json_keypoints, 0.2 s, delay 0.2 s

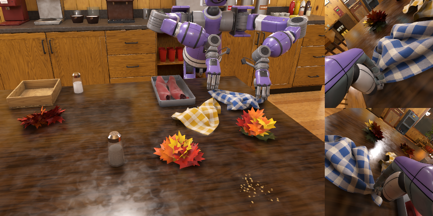R 546 -51 809, 5 -1 -100, 99 -9 6, 0, tips 15 48 121, 21 56 125, 4 51 123, -13 50 122. L 581 155 763, 6 -1 -100, -99 10 -6, 0, tips 15 -43 122, 21 -57 124, 4 -56 123, -13 -55 122. Base. Camera 1686 -321 1258, -90 1 -44, 2 100 0
{"right": {"points": [539.0, -50.3, 928.4, 535.7, -50.4, 808.0, 555.6, -52.3, 809.2], "thumb": [15.3, 48.3, 120.7], "index": [20.9, 56.5, 125.5], "middle": [4.0, 51.3, 123.2], "ring": [-12.7, 50.3, 121.5]}, "left": {"points": [573.2, 156.1, 883.0, 570.8, 156.5, 762.6, 590.7, 154.4, 763.9], "thumb": [15.1, -43.2, 121.9], "index": [20.9, -56.6, 124.2], "middle": [3.9, -55.7, 123.3], "ring": [-12.6, -54.5, 122.1]}, "base": [0.0, 0.0, 0.000]}

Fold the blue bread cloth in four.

{"right": {"points": [540.1, -50.3, 929.4, 536.7, -50.4, 809.0, 556.5, -52.3, 810.1], "thumb": [17.0, 57.6, 116.2], "index": [20.0, 44.4, 120.2], "middle": [4.1, 50.1, 122.7], "ring": [-12.7, 50.3, 121.6]}, "left": {"points": [574.0, 156.4, 881.3, 570.9, 157.2, 761.0, 590.8, 155.1, 762.1], "thumb": [16.8, -56.8, 116.0], "index": [20.0, -46.8, 121.1], "middle": [3.9, -53.7, 122.3], "ring": [-12.6, -53.5, 122.1]}}
